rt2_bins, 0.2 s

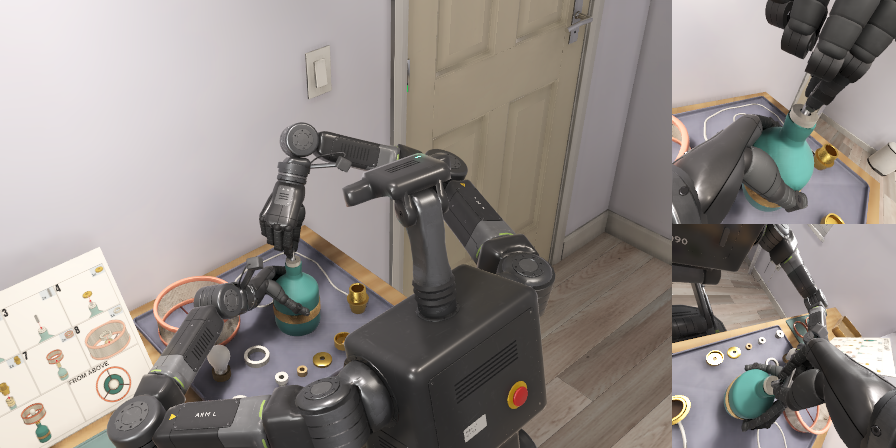R 499 -21 954, 0 1 -100, -49 87 1, 1, tips 15 35 124, 16 58 126, 6 44 74, -10 40 66, -21 39 60. L 494 -31 835, -41 -71 -57, -86 50 -1, 96, tips 16 9 122, 21 -105 123, 4 -99 126, -12 -100 122, -28 -99 105. Base. Camera -534 694 1910, 63 -51 -58, -65 -76 -3

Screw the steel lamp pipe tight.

0 128 128 128 128 129 165 253 128 128 128 128 127 127 128 128 128 128 128 128 128 128 128 128 128 128 128 128 128 39 128 128 128 128 128 128 128 128 128 128 128 128 128 128 128 128 128 128
